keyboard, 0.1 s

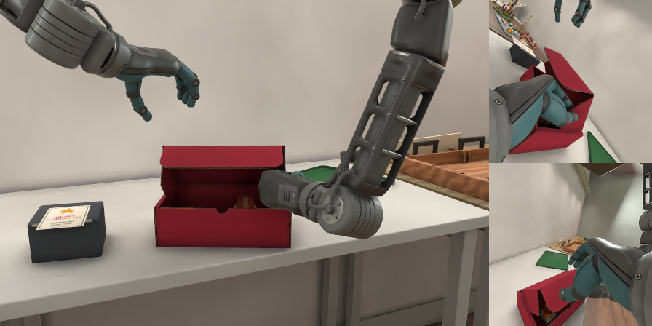R -138 68 756, 11 81 57, 80 -41 44, 56, tips 15 11 124, 21 82 125, 4 82 125, -13 82 122. L 72 214 821, 11 9 99, 99 6 -11, 0, tips 16 -37 124, 19 -50 125, 5 -50 124, -13 -47 121. Base. Camera 1145, 0 22 97, 100 1 0

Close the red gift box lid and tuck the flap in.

R> d16 f4 w8 k4 q4 l1
